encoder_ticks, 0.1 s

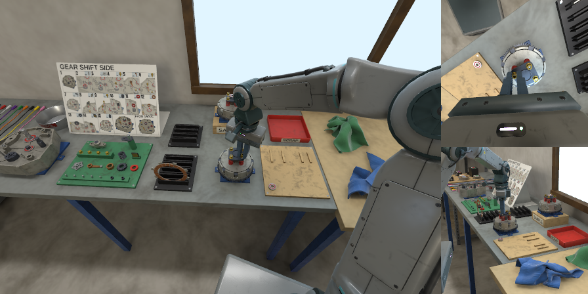R joints 10 27 58 106 -26 61 -115, 438 264 121, 0 1 -100, 13 99 1, 9. Torso joints 424. Base. Head 21 46. Camera -1 178 616, 65 24 -72, 35 -94 0
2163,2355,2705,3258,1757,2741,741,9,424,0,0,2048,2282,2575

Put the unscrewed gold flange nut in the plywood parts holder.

2160,2353,2703,3260,1753,2738,743,0,424,0,0,2048,2280,2575
